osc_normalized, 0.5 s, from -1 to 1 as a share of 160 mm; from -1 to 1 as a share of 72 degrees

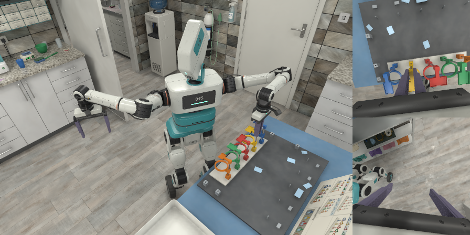R 171 -604 235, 0 0 -100, 0 -100 0, 128. L 390 260 169, 2 1 -100, 50 -87 0, 14. Base. Camera 1174 -387 1079, -75 18 -64, 27 96 -5

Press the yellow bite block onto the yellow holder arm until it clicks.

[0.000, 0.000, 0.000, 0.000, 0.000, 0.000, -1.00, -0.004, 0.008, -0.117, 0.000, 0.000, 0.000, 0.99, 0.000, 0.000, 0.000]
